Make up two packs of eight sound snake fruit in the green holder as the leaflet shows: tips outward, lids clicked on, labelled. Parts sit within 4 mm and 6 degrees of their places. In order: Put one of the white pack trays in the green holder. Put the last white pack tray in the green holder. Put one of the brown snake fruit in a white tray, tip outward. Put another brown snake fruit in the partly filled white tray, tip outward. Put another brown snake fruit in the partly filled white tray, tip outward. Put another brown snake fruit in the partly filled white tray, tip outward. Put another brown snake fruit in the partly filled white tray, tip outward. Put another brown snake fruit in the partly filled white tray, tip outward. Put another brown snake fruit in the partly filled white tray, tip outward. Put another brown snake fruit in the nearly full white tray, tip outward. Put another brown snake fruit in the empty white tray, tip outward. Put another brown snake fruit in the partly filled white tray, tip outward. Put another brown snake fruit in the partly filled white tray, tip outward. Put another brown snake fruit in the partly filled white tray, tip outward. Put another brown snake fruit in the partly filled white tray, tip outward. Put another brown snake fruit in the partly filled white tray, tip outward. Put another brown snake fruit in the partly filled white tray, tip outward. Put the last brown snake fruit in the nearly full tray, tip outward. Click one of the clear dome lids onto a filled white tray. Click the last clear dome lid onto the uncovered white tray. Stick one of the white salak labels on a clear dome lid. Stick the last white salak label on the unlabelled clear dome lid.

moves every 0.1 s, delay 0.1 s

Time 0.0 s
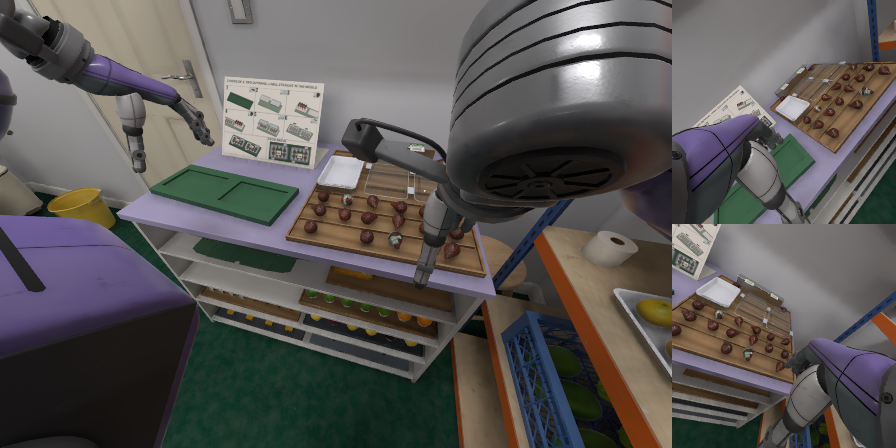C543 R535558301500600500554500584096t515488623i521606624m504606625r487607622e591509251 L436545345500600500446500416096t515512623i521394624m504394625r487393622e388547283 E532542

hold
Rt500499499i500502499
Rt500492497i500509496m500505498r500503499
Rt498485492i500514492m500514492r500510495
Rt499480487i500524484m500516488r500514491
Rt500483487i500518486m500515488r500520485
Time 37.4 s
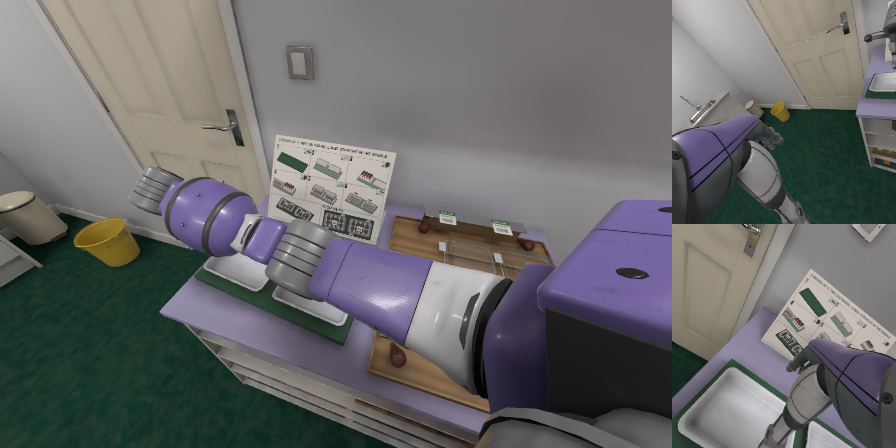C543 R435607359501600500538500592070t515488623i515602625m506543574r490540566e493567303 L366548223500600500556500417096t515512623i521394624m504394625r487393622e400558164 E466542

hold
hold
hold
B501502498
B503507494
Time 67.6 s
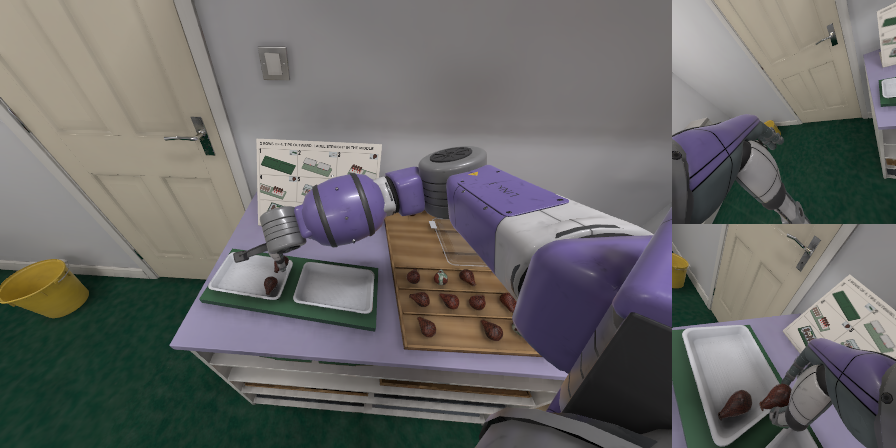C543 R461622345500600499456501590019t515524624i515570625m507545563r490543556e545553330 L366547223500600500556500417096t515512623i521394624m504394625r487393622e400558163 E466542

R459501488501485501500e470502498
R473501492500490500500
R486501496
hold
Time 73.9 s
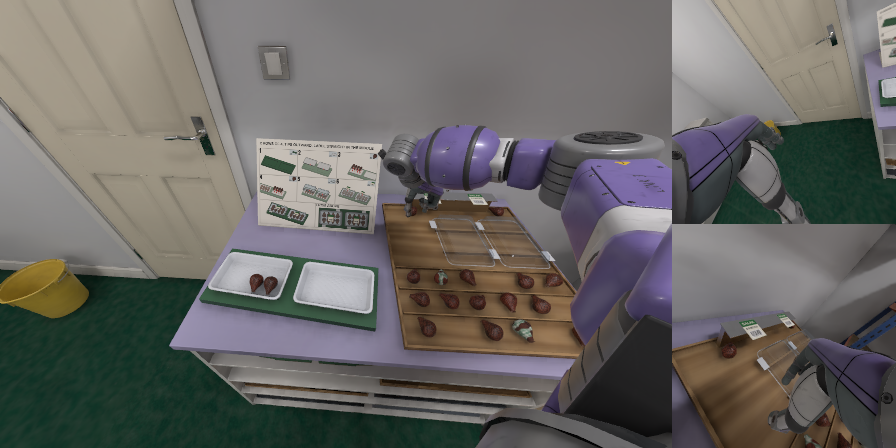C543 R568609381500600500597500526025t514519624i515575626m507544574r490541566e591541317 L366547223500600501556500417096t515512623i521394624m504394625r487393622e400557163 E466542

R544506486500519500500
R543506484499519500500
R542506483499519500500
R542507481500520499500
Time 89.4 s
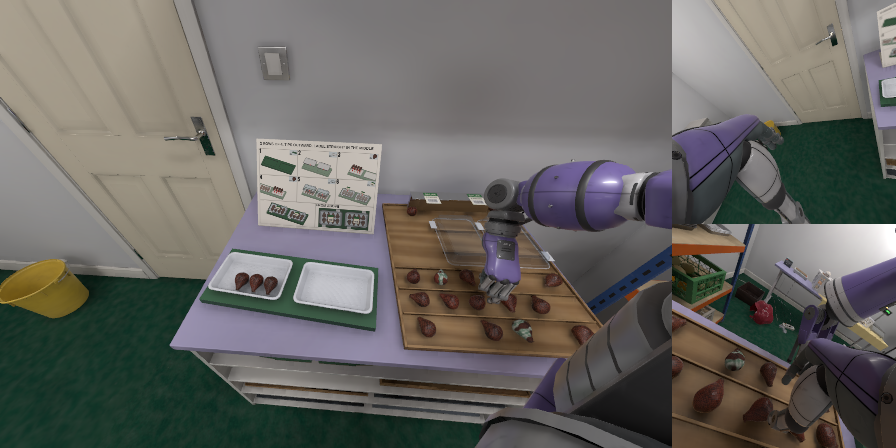C543 R594624326500600500479500402025t515519624i515575626m506543574r490540566e612537294 L366547223500600501556500417096t515512623i521394624m504394625r487393622e400558163 E466542

hold
hold
hold
R500509500t500497500i500503500
R501519500
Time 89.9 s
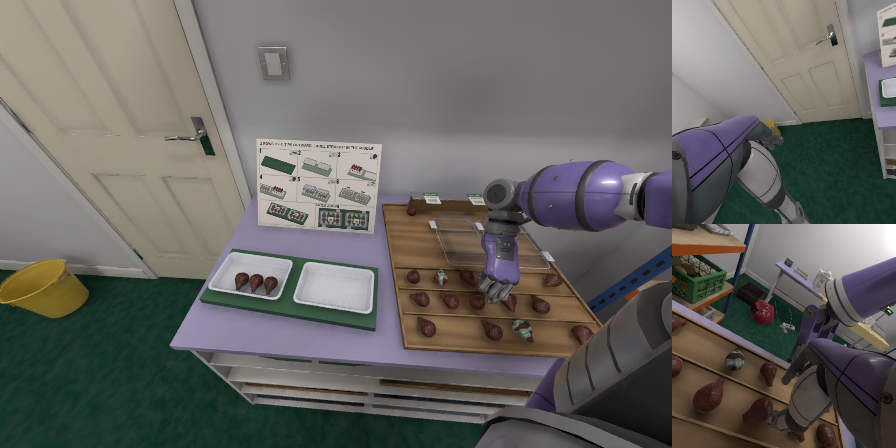C543 R594624327500600500478500402025t515519624i515575626m506543574r490540566e612537295 L366547223500600501556500417096t515512623i521394624m504394625r487393622e400558163 E466542

R501523500t500497500
R501523500
R500518500
R500514500
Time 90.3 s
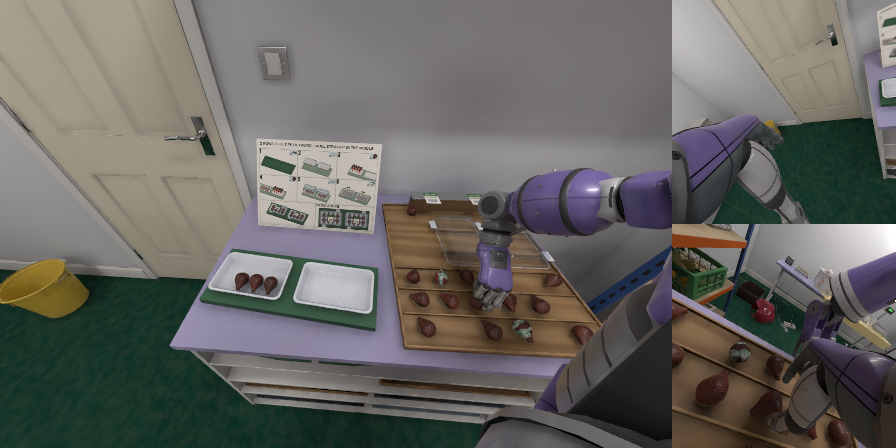C543 R594634326500600499478499402029t515516624i515578625m506543574r490540566e608539300 L366547223500600500556500417096t515512623i521394624m504394625r487393622e400558163 E466542

R500512500
R500511499
R500506500
R500502500
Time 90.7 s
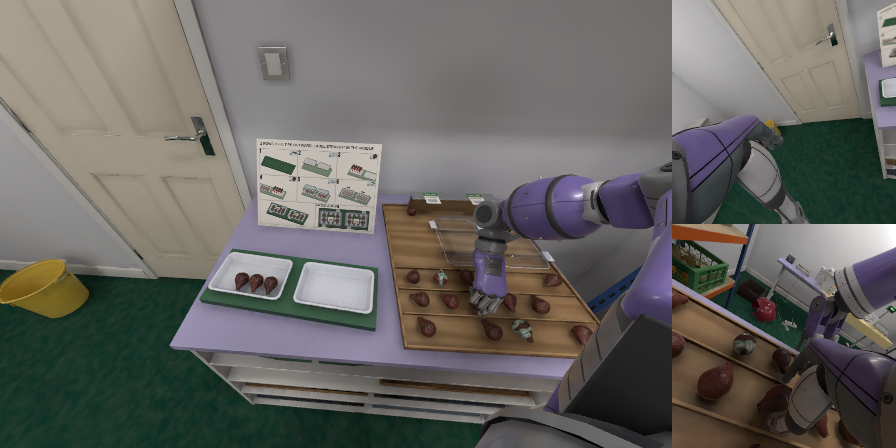C543 R594639326500600499478499402029t515516624i515578625m506543574r490540566e606540302 L366547223500600501556500417096t515512623i521394624m504394625r487393622e400558163 E466542

hold
hold
Rt501506500i500495500
hold
Rt500505500i500495500
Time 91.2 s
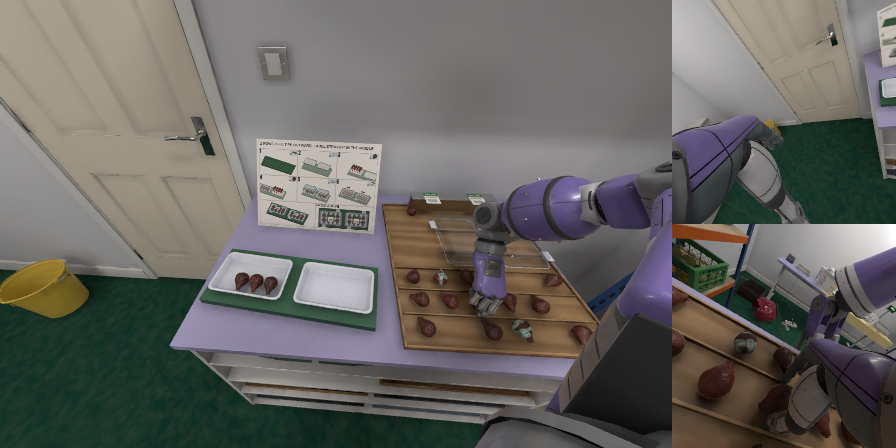C543 R594639326500600500478500402026t515518624i515575626m506543574r490540566e606540302 L366547223500600501556500417096t515512623i521394624m504394625r487393622e400558163 E466542

Rt500504500i500495500
Rt500504500i500495500
Rt500499500i500499500
Rt500504499i500495499m500500499
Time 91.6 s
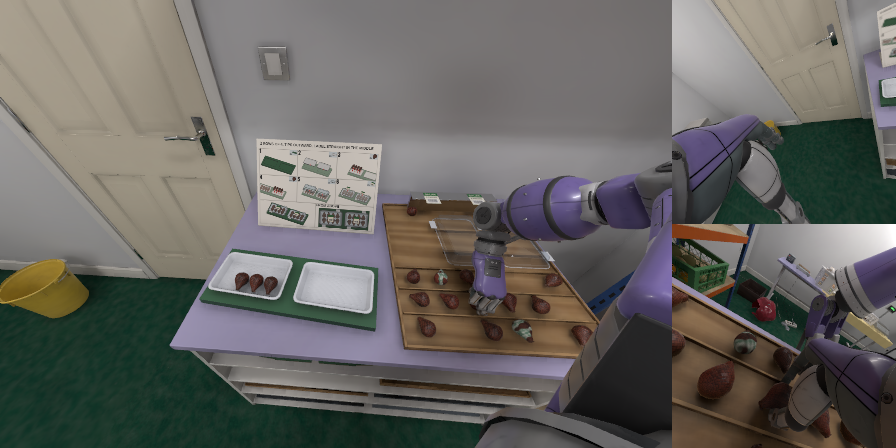C543 R594639326500600500478500402020t515522625i515572626m506543574r490540566e606540302 L366547223500600501556500417096t515512623i521394624m504394625r487393622e400558163 E466542

Rt500508498i501491498m500500497r500500497
Rt501512497i501489497
Rm500500497r500500497
R500496500t500511498i501489498m500500497r500500497
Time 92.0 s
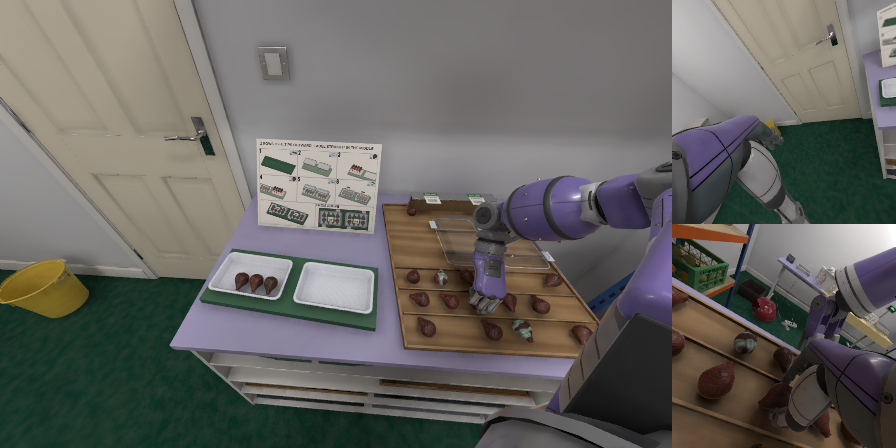C543 R594639326500600500478500402018t515523624i515570625m506543572r490540563e606540302 L366547223500600501556500417096t515512623i521394624m504394625r487393622e400558163 E466542

R500490500m500500497r500500497
R500480500m500500497r500500497
R500469500500500500500m500500497r500500497
R494463501500502500500
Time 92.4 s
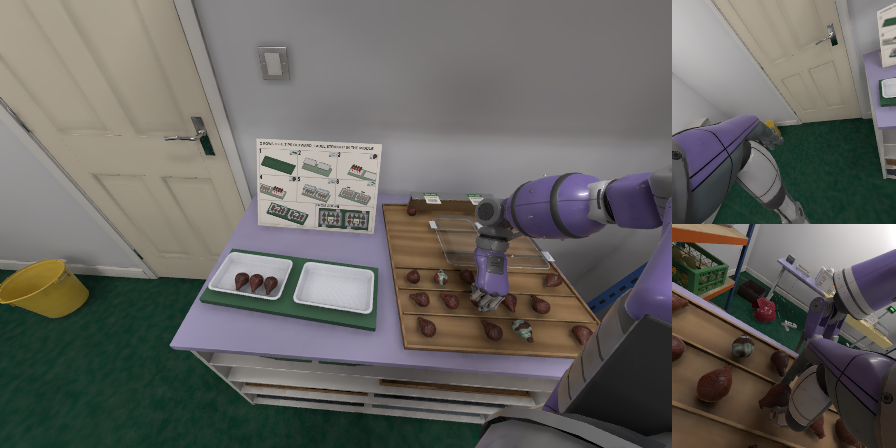C543 R594633326500600500478500402018t515524624i515570625m506544568r490540560e610538297 L366547223500600500556500417096t515512623i521394624m504394625r487393622e400558163 E466542

R483463501500507500500m500500497r500501498
R472465503500513500500
R462469504499517500500
R457473505499519500500m500501498r500501499
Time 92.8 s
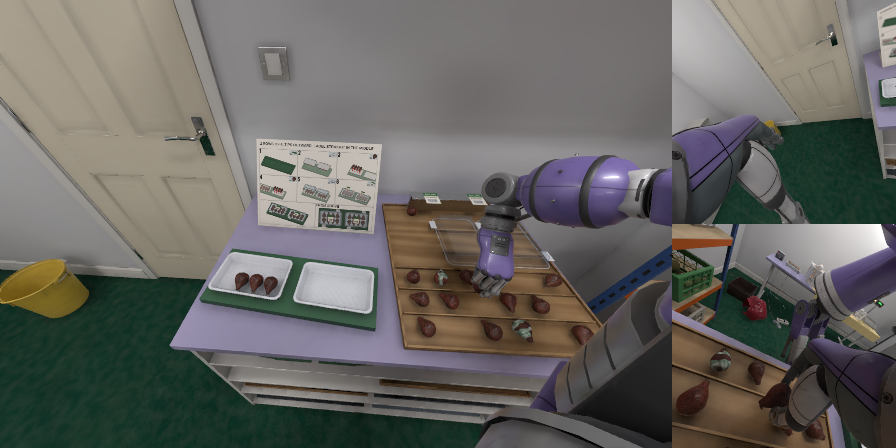C543 R586617327500600501466501406018t515524624i515570625m506544565r490541557e613536292 L366547223500600501556500417096t515512623i521394624m504394625r487393622e400558163 E466542

R455474505499520501500
R454475505500520501500e501502500
R453477505500520501500r500501499e498502503
R452479505500520501500e497501507
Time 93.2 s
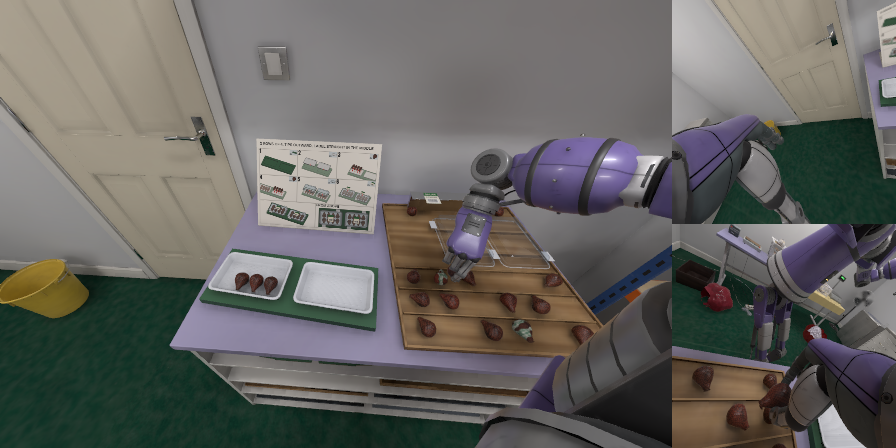C543 R566606329501600500440501420018t515524624i515570625m506545563r490542557e613536293 L366547223500600500556500417096t515512623i521394624m504394625r487393622e400557163 E466542

R451480505500520501500e495500508
R450482505500520501500
R451485505500520501500
R449487506500520501500
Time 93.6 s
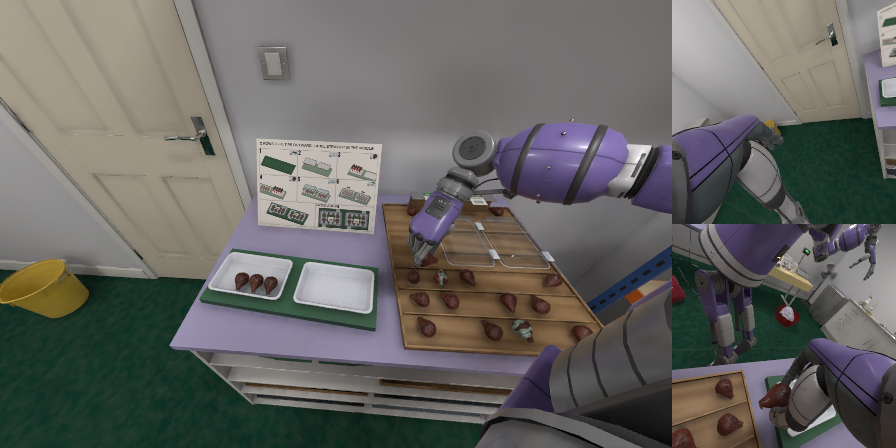C543 R546598332500600500420500441018t515524624i515570625m506545563r490543556e610536297 L366547223500600500556500417096t515512623i521394624m504394625r487393622e400558163 E466542

R448489506500520501500
R447491506500520501500
R447493506500520501500
R447496506500520500500
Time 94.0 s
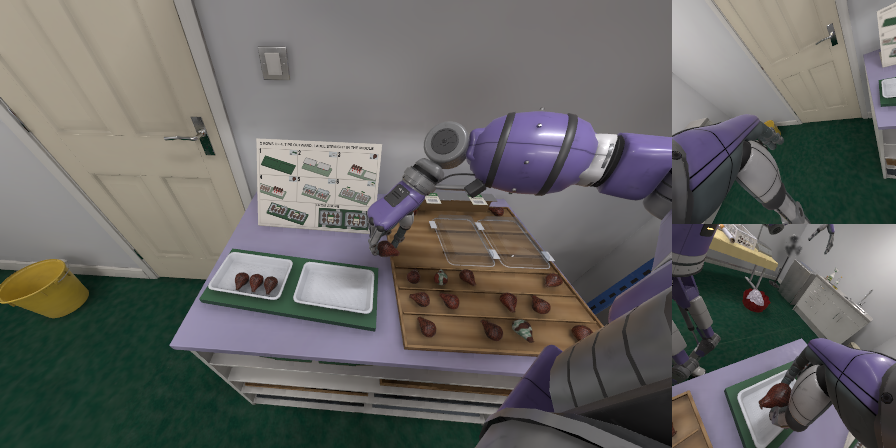C543 R524594334500600500406500466018t515524624i515570625m506545563r490543556e604535306 L366547223500600500556500417096t515512623i521394624m504394625r487393622e400558163 E466542

R447499506501520500500
R447502506501520501500e473497525
R446504506501521501500
R448506506501520501500
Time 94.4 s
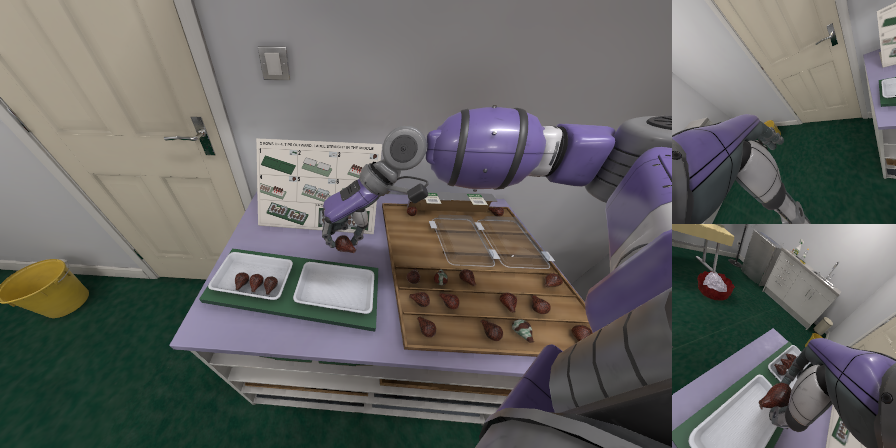C543 R501593337501600499400501495018t515524624i515570625m506545563r490543556e592534317 L366547223500600500556500417096t515512623i521394624m504394625r487393622e400557163 E466542

R448509505501520501500
R448511506501520501500
R449513506501520500500
R449517506501520500500
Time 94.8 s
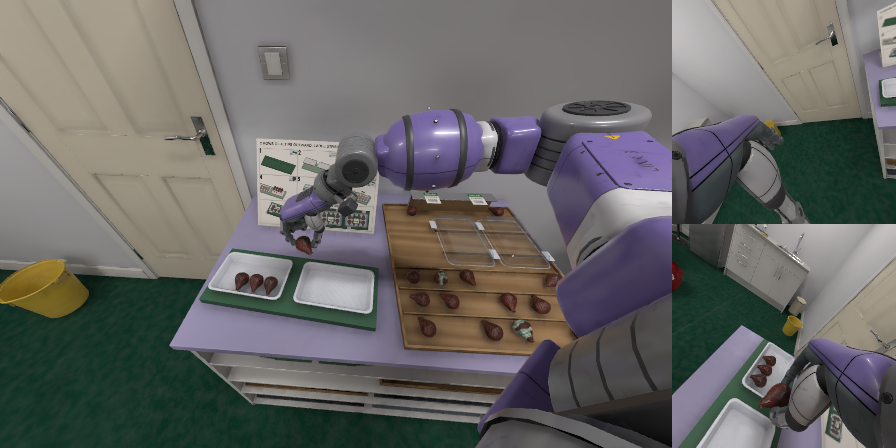C543 R480597340500600499403500524018t515524624i515570625m506545563r490543556e573535327 L366547223500600500556500417096t515512623i521394624m504394625r487393622e400557163 E466542

R449519506501520501500e446509515
R451520506501520501500
R451522506501520500500
R452525505501520500500
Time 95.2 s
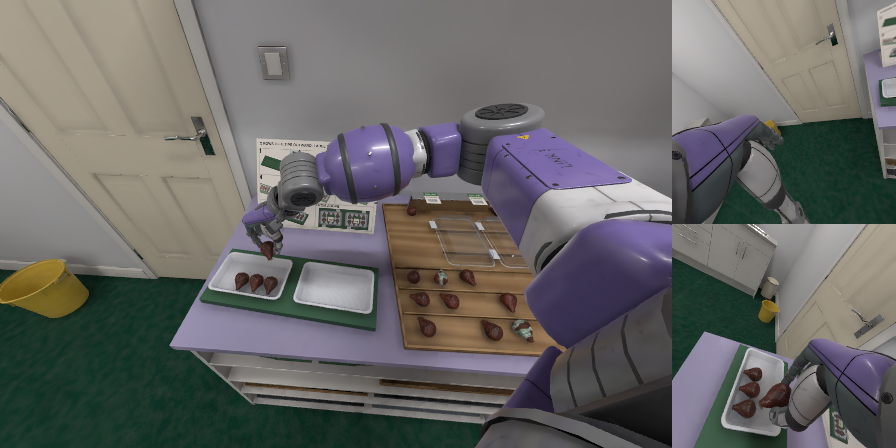C543 R459605342500600499414501551018t515524624i515570625m506545563r490543556e550540332 L366547223500600500556500417096t515512623i521394624m504394625r487393622e400558163 E466542

R453526505501520500500
R454527505501520500500
R455528505501520500500e442520486
R462526504501517500500e449517483
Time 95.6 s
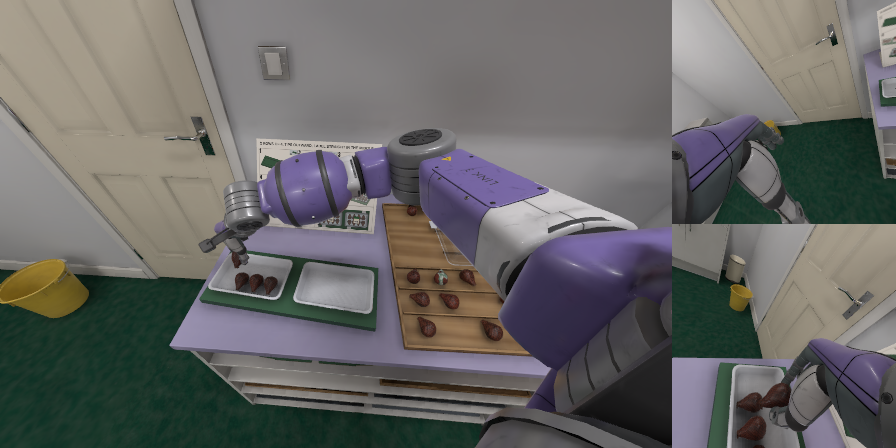C543 R439615344500600498432501574018t515524624i515570625m506545563r490543556e526549329 L366547223500600500556500417096t515512623i521394624m504394625r487393622e400558163 E466542

R471520503502513500500e461514484
R483513503502508500500
R494507501
R499502501501501500500
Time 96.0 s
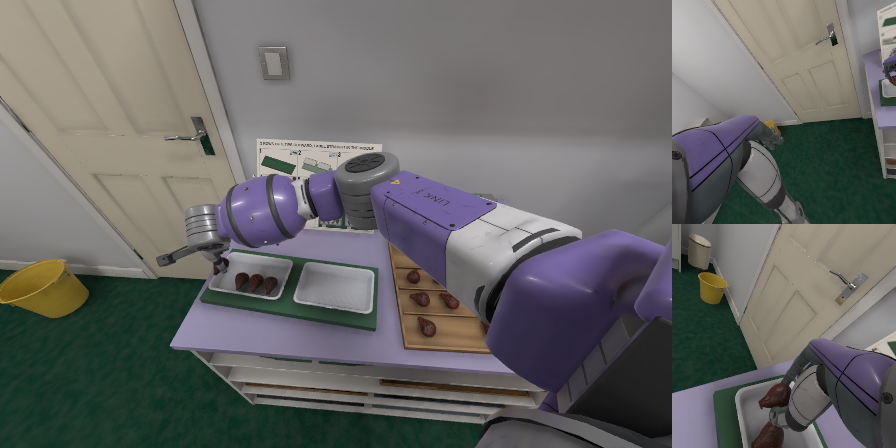C543 R428622345500600499446500584018t515524624i515570625m506545563r490543556e515553324 L366547223500600500556500417096t515512623i521394624m504394625r487393622e400558163 E466542

hold
hold
hold
R501510501
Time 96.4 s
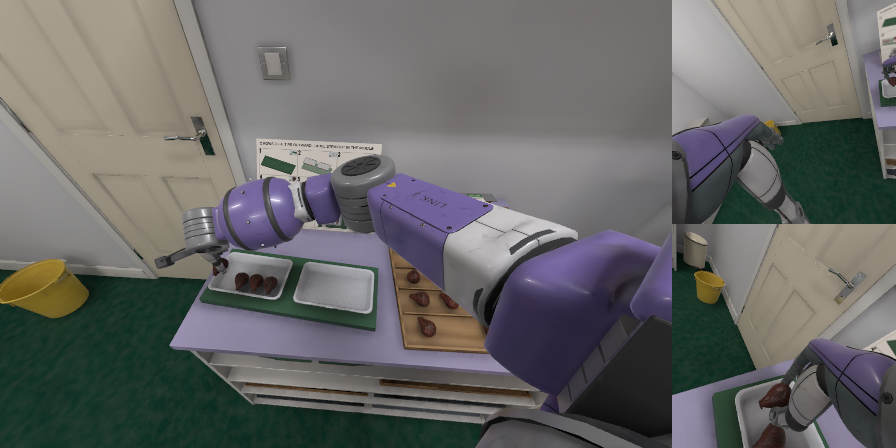C543 R428623346500600500446500584018t515524624i515570625m506545563r490543556e515553324 L366547223500600501556500417096t515512623i521394624m504394625r487393622e400558163 E466542

R501519501500499500500
R501523501499499500500
R501522501
R500518501
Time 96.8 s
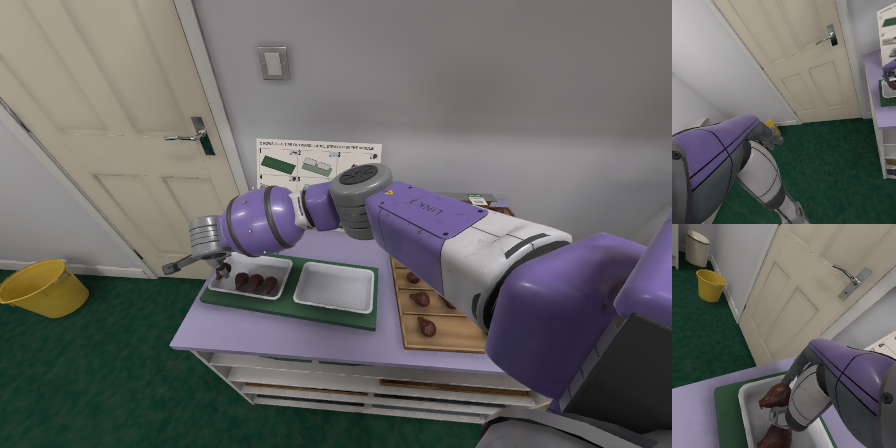C543 R428630346500600499445501584018t515524624i515570625m506545563r490543556e514558322 L366547223500600501556500417096t515512623i521394624m504394625r487393622e400558163 E466542

R500513500
R500510500
R500509500
R500505500
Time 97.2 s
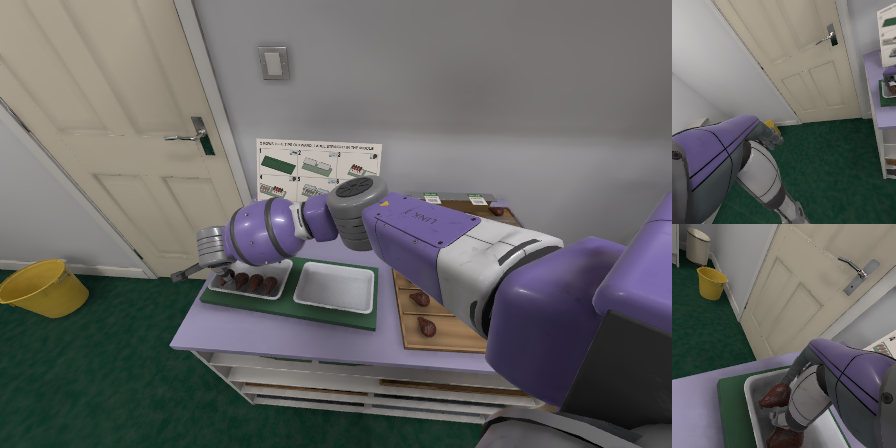C543 R429636346500600499445501584018t515524624i515570625m506545563r490543556e513561321 L366547223500600501556500417096t515512623i521394624m504394625r487393622e400558163 E466542

R500502500
hold
hold
Rt500507499i501491498
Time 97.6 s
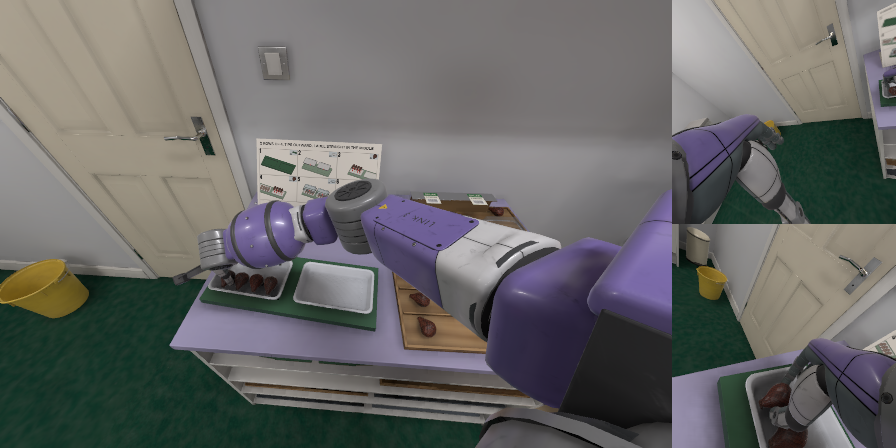C543 R428637346500600499445501584018t515524624i515570625m506545563r490543556e513561320 L366547223500600501556500417096t515512623i521394624m504394625r487393622e400558163 E466542

Rt500502500i500497500
Rt500499500i500501500
Rt500499500i500502500
Rt500499500i500502500
Rt500498500i500502500
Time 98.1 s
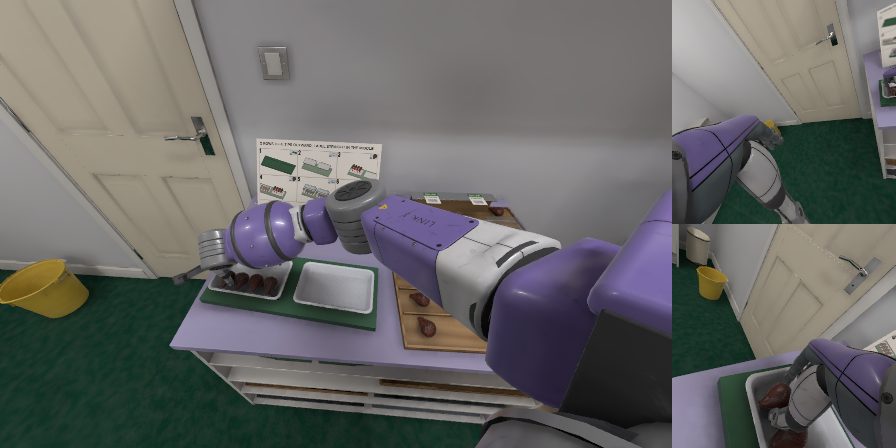C543 R428637346500600499445501584021t515522624i515572625m506545563r490543556e513561320 L366547223500600501556500417096t515512623i521394624m504394625r487393622e400558163 E466542

hold
hold
R500499500i500501500m500499504r500499504
R500495500m500500506r500498506e500494502
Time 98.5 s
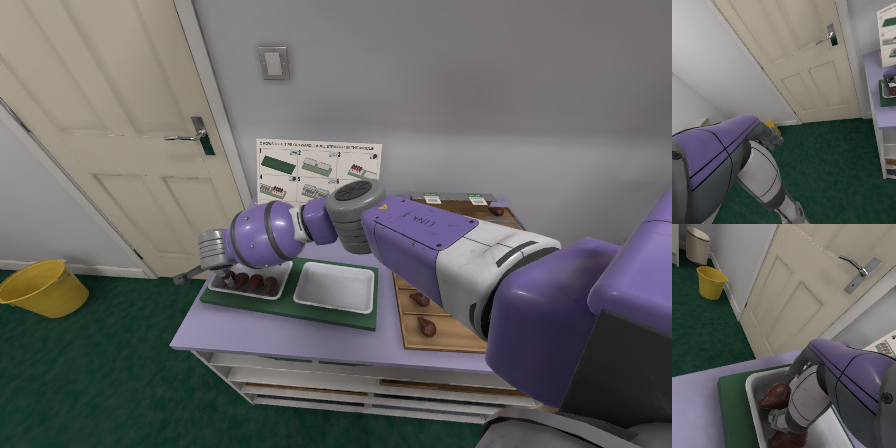C543 R428637346500600499445501584023t515520624i515573626m506544564r490543557e513561320 L366547223500600501556500417096t515512623i521394624m504394625r487393622e400558163 E466542

R500488500m500500507r500497507
R500479500m500500506r500499505
R502474500m500499505r500500504
R513472500m500500502
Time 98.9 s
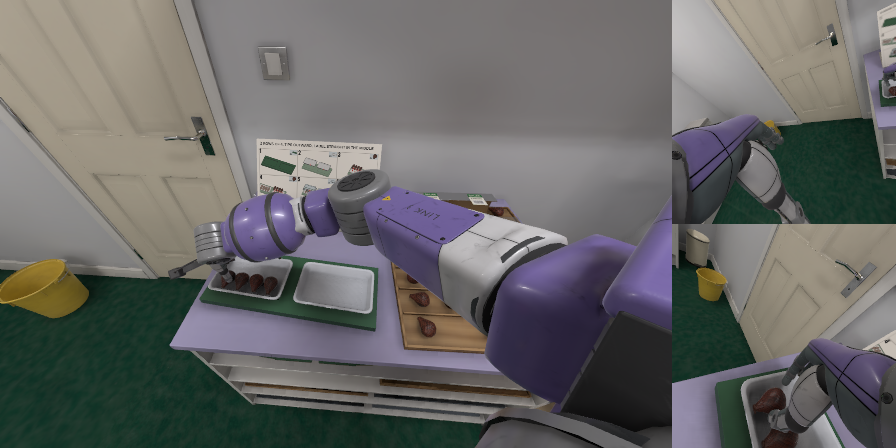C543 R429629346500600499445500584024t515520624i515574626m506544572r490540564e515557323 L366547223500600501556500417096t515512623i521394624m504394625r487393622e400558163 E466542

R528474501499501500500m500500502r500500502e529482516
R542482502499502500500e541485517
R552492501499503499500e547491514
R557499500499503499500e551495511
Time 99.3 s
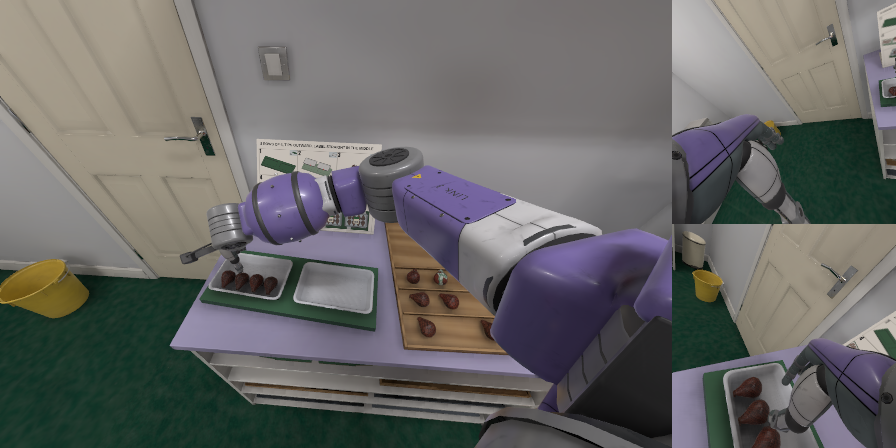C543 R445621346500600499447501585024t515520624i515574626m507543574r490540566e531551329 L366547223500600501556500417096t515512623i521394624m504394625r487393622e400558163 E466542

R556498501499503499500e551494507
R556499501499503499500e551494503
R557500501499503499500e551494499
R556501501498503499500
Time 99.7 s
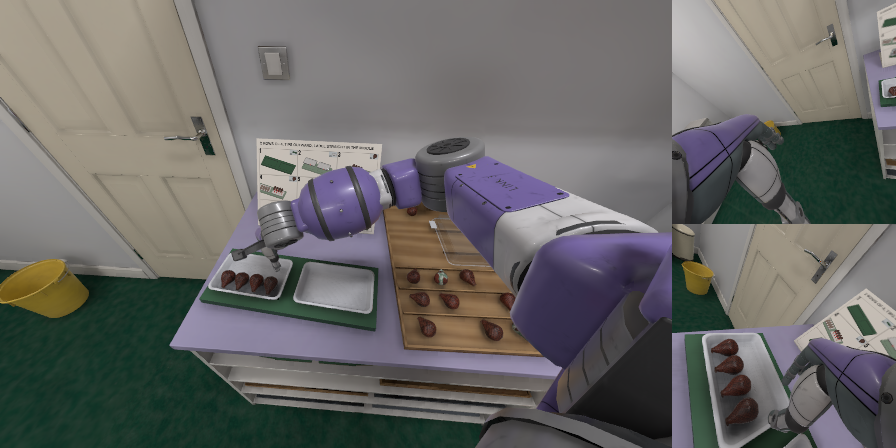C543 R469620346500600498451502587024t515520624i515574626m507543574r490540566e553549331 L366547223500600501556501417096t515512623i521394624m504394625r487393622e400558163 E466542

R555501501498503499500
R555500501499503499500
R556501501499503499500
R554501501499503499500e546489482
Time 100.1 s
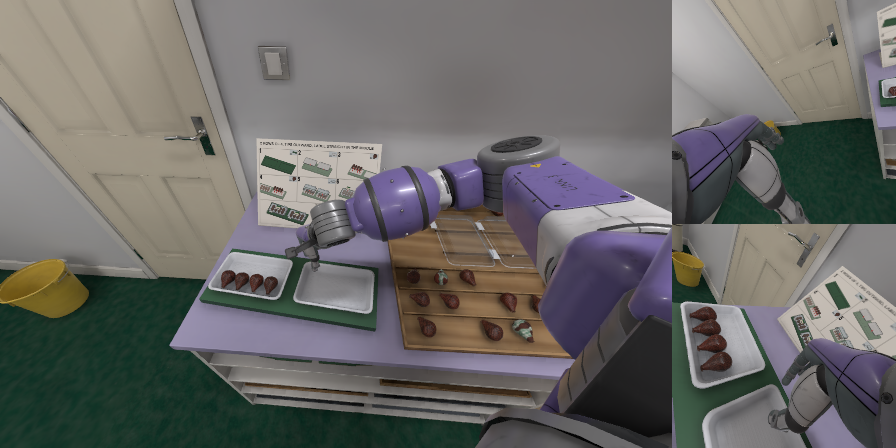C543 R492621346501600497455503589024t515520624i515574626m507543574r490540566e575547325 L366547223500600501556501417096t515512623i521394624m504394625r487393622e400558163 E466542

R556501501499503499500
R556502501499503499500
R555503501499503499500
R556503501499503499500
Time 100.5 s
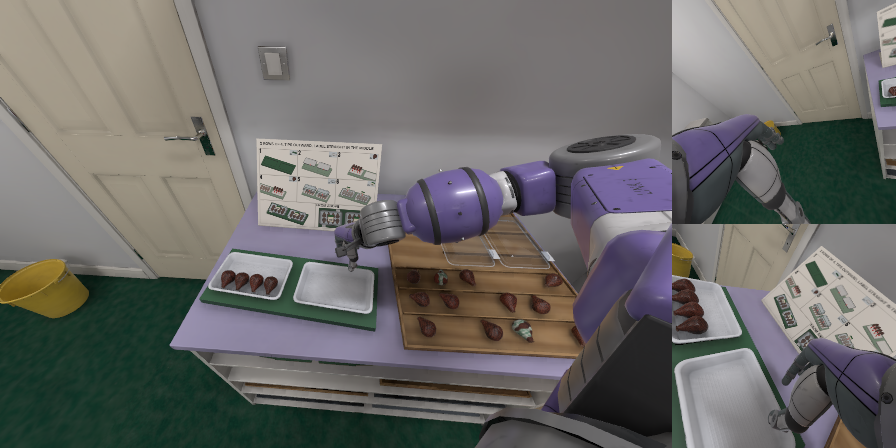C543 R516621347501600496459505591024t515520624i515574626m507543574r490540566e594542314 L366547223500600501556500417096t515512623i521394624m504394625r487393622e400558163 E466542

R555503501499503499500
R556503501499503499500
R556503501499503500500
R555504501499504500500
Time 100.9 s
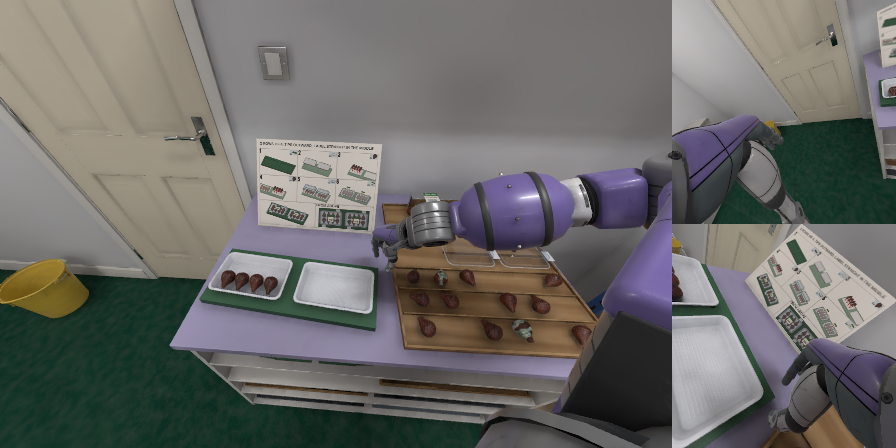C543 R540623347502600494463506593024t515520624i515574626m507543574r490540566e609537299 L366547223500600501556501417096t515512623i521394624m504394625r487393622e400558163 E466542

R551504501
R540503501500502499500e514493476
R528502501500502499500
R514501500
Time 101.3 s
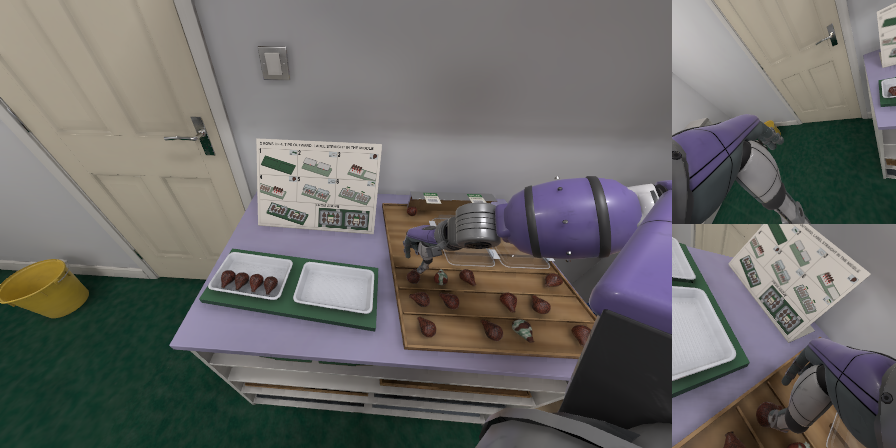C543 R557624347502600494467507594024t515520624i515574626m507543574r490540566e615533289 L366547223500600501556500417096t515512623i521394624m504394625r487393622e400557163 E466542

hold
hold
hold
R500510500t500496500i500504500
R500519500
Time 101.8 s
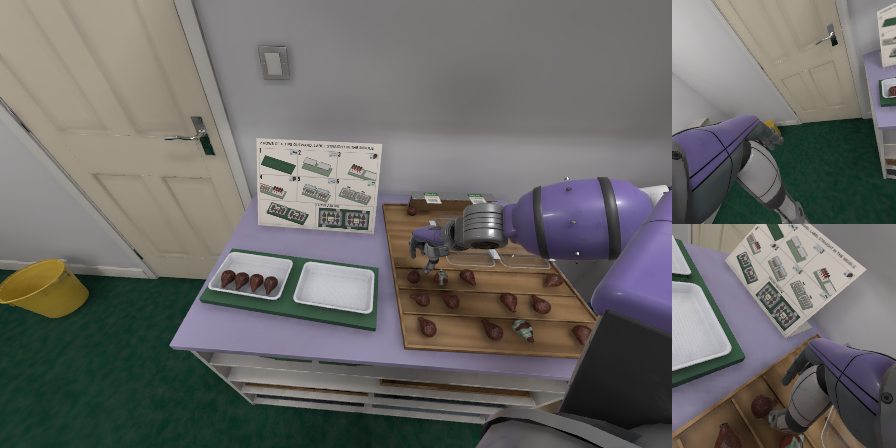C543 R559624347502600494467507594024t515520624i515574626m507543574r490540566e615533289 L366547223500600501556500417096t515512623i521394624m504394625r487393622e400557163 E466542

R500524500i500503500
R500524500
R499520499
R500514499
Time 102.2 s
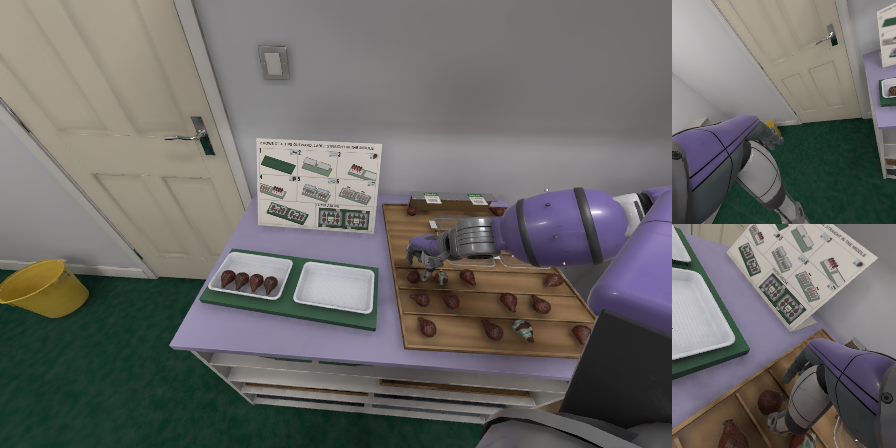C543 R559634347502600494467507594029t515516624i515578626m506544574r490540566e612536294 L366547223500600500556500417096t515512623i521394624m504394625r487393622e400557163 E466542

R500512500
R500511500
hold
R500502500
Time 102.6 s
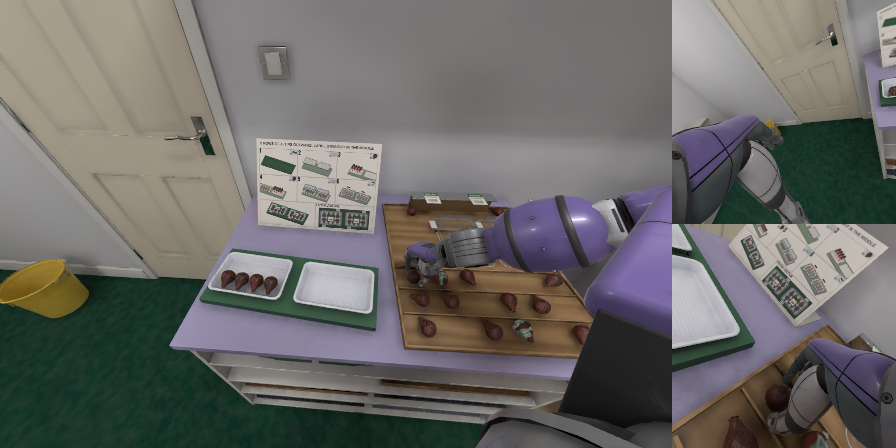C543 R559639347502600494467507594029t515516624i515578626m506544574r490540566e611537296 L366547223500600501556500417096t515512623i521394624m504394625r487393622e400557163 E466542

R500500500
hold
Rt500504500i500497500
Rt500506500i500494500
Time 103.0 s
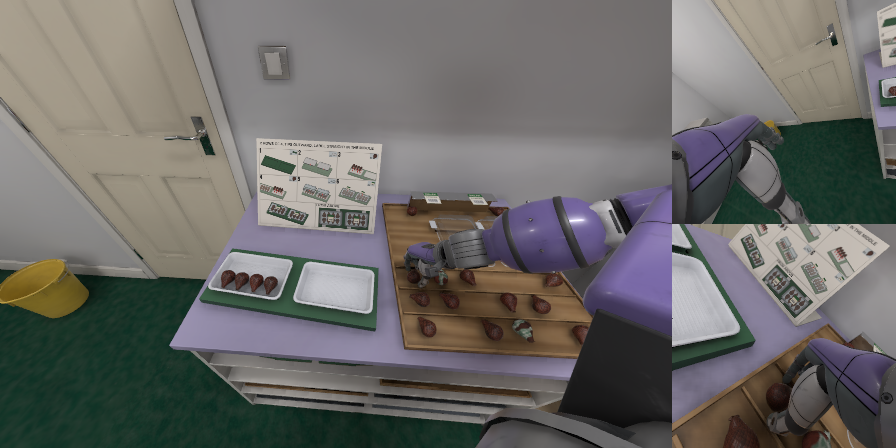C543 R559639347502600494467507594028t515517624i515577626m506544574r490540566e611537296 L366547223500600501556500417096t515512623i521394624m504394625r487393622e400557163 E466542

hold
Rt500504500i500494500
Rt500504500i500494500
Rt500499500i500498500
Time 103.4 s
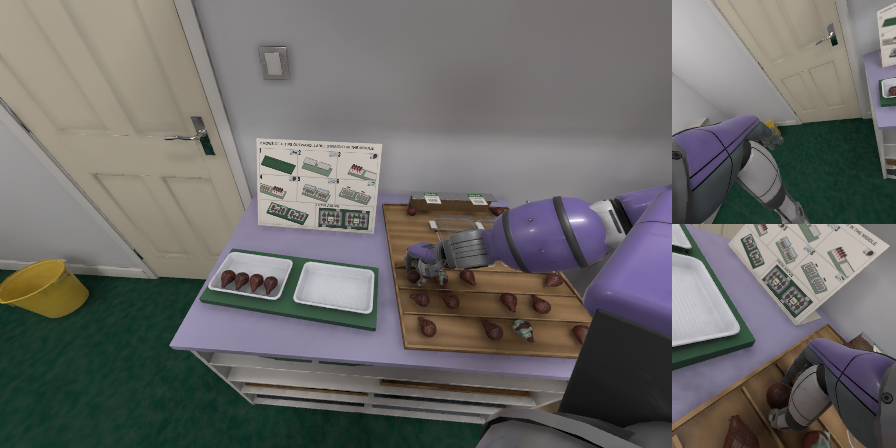C543 R559639347502600494467507594021t515522624i515572626m507543574r490540566e611537296 L366547223500600501556500417096t515512623i521394624m504394625r487393622e400557163 E466542

Rt501504499i501495499r500500499
Rt501509498i502491497m500500497r500500497
R500499500t501512498i502489497
R500494500i501490498m500500497r500500497
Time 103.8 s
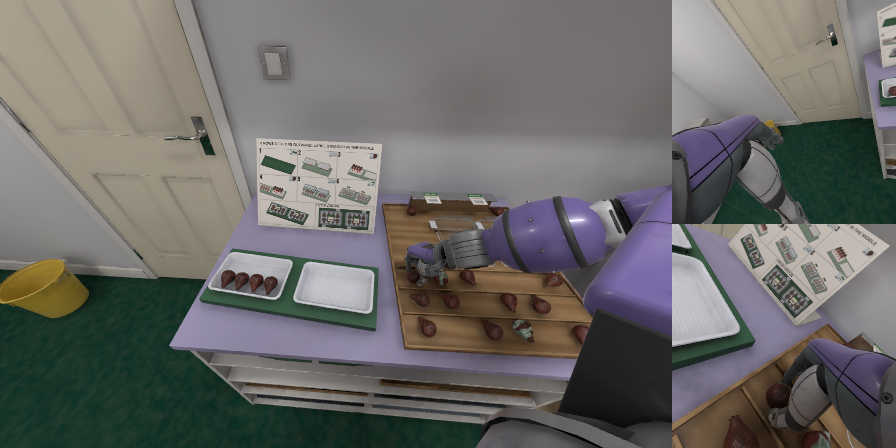C543 R559639347502600494467507594019t515522624i516569625m507544572r490541564e611537296 L366547223500600501556500417096t515512623i521394624m504394625r487393622e400557163 E466542

R500486500t500512498i500490498m500500497r500500497
R500476500m500500497
R498469500t500510498i501489498m500500497r500500497
R486469501500499500500t501510498m500500497r500500497
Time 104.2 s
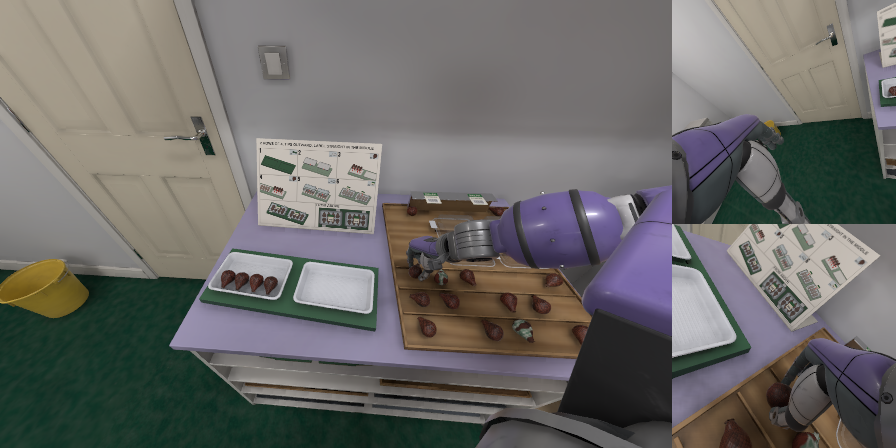C543 R558630347503600494467507594018t515523624i515570625m507544568r490541560e613534291 L366547223500600501556500417096t515512623i521394624m504394625r487393622e400557163 E466542

R472474502499498500500
R457483504499497500500m500500497r500501497
R449492504500497500500
R445496504500497500500
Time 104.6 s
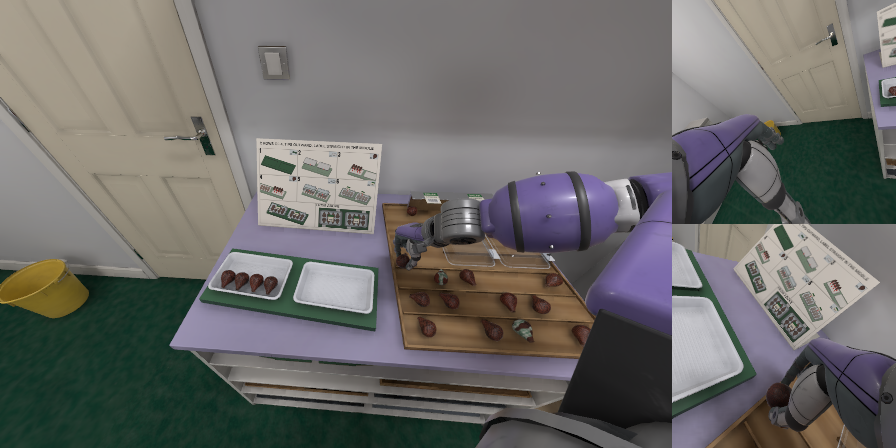C543 R542622348503600493464507593018t515523624i515569625m507544565r490541557e609536298 L366547223500600500556500417096t515512623i521394624m504394625r487393622e400557163 E466542

R446497504500496500500m500501498r500501499
R444497504500496500500e466511536
R446498503500497500500e463508534
R446498504501497501500e460506532
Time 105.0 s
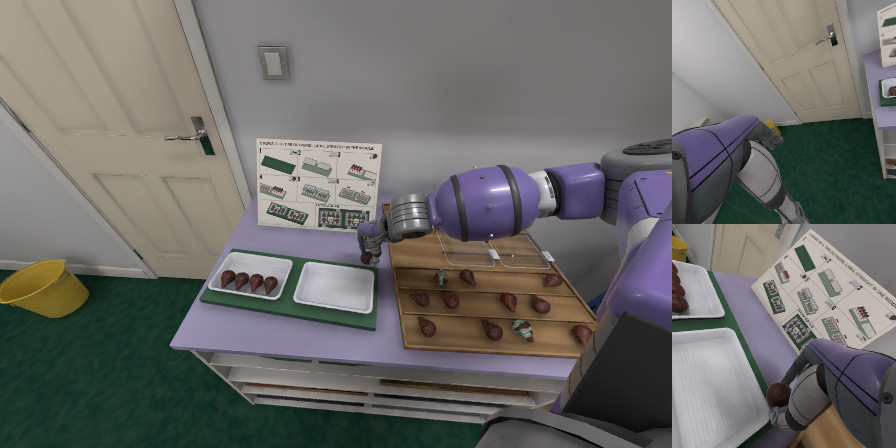C543 R518621350503600493459507591018t515523624i515569625m507545563r490542556e595541314 L366547223500600500556501417096t515512623i521394624m504394625r487393622e400558163 E466542

R447499504500496500500
R446498504500496500500
R445498503500496500500
R446500503501497500500
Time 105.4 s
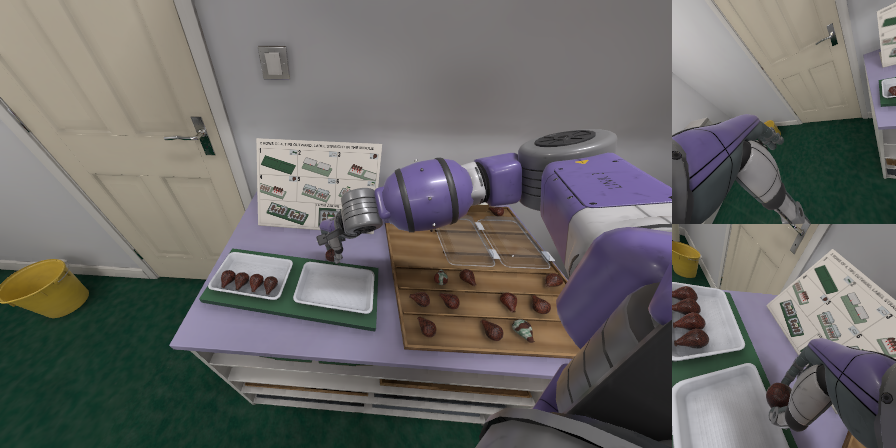C543 R495620352504600493454508588018t515523624i515569625m507545563r490542556e576544325 L366547223500600500556500417096t515512623i521394624m504394625r487393622e400557163 E466542

R446500504501497501500
R446501503500496501500e451504512
R445500504500496500500
R446500504501496500500
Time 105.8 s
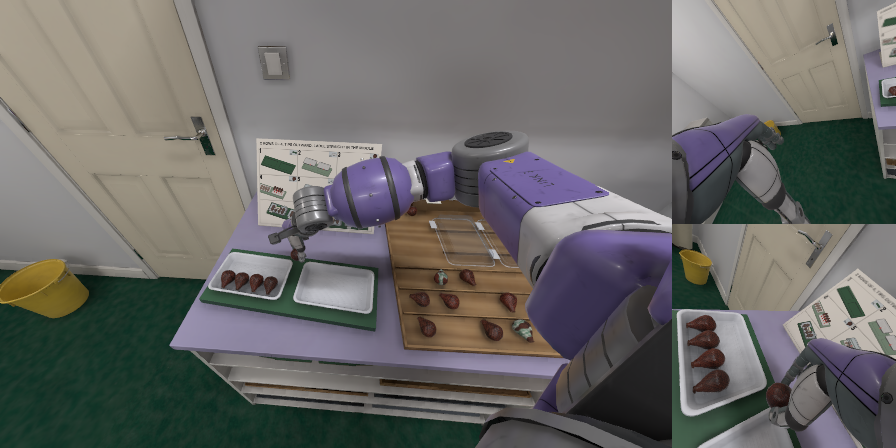C543 R472621354504600494449508586018t515523624i515569625m507545563r490542556e555547331 L366547223500600500556500417096t515512623i521394624m504394625r487393622e400558163 E466542

R446502503500497501500
R446502503500497501500
R447502504501496500500e448504494
R446503504501496500500e447503490
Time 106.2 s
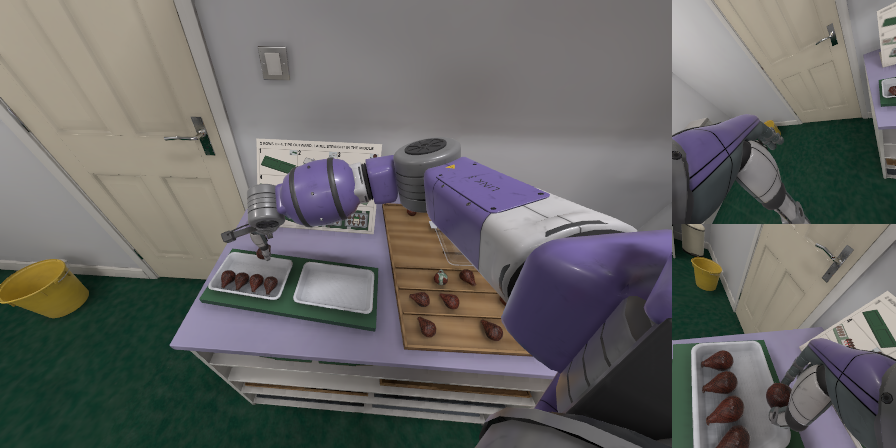C543 R449622355504600493445508583018t515523624i515569625m507545563r490542556e532550330 L366547223500600500556500417096t515512623i521394624m504394625r487393622e400558163 E466542

R450502504501497501500e450504487
R461502503501498501500
R472501502501498501500
R486502502
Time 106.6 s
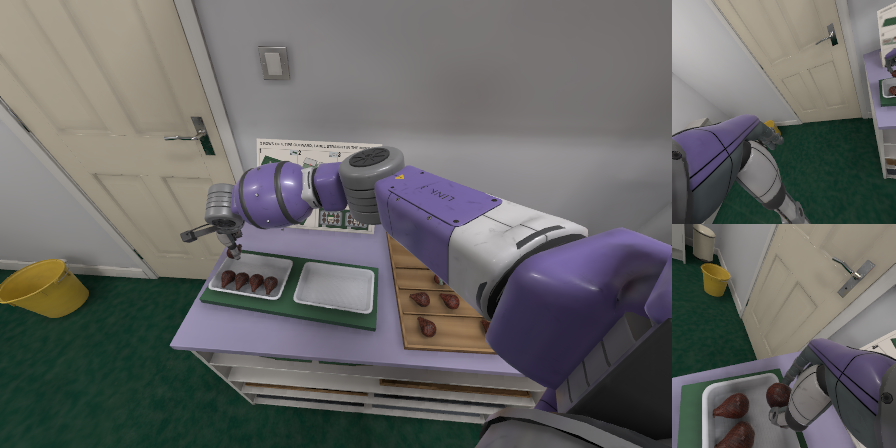C543 R431623356504600494442507581018t515523624i515569625m507545563r490542556e515551325 L366547223500600500556500417096t515512623i521394624m504394625r487393622e400558163 E466542

hold
hold
R501500500
hold
